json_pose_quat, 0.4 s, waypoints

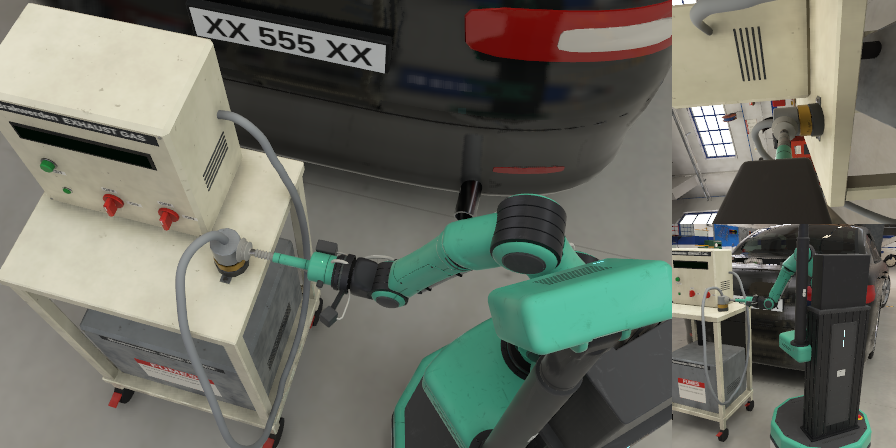R 439 398 868, 69 72 -1, -1 0 -100, 40. Camera -173 496 2007, 44 -21 -87, -48 -88 -3
{"arm": {"position": [0.439, 0.398, 0.868], "rotation": [0.655, -0.657, 0.266, -0.261], "gripper": 0.040}}

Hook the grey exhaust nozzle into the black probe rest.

{"arm": {"position": [0.419, 0.348, 0.881], "rotation": [0.649, -0.652, 0.280, -0.274]}}
